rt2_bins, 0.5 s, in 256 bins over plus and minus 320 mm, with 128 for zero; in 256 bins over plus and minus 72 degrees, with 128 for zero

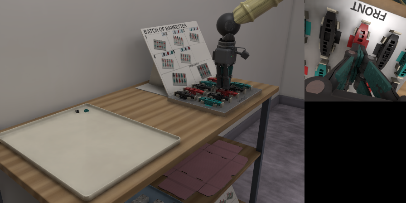R 558 -536 60, 0 0 -100, 9 100 0, 0. Base. Camera 157 535 411, 53 -77 -35, -82 -57 -1

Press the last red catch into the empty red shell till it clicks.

0 128 128 124 128 128 128 255 128 128 128
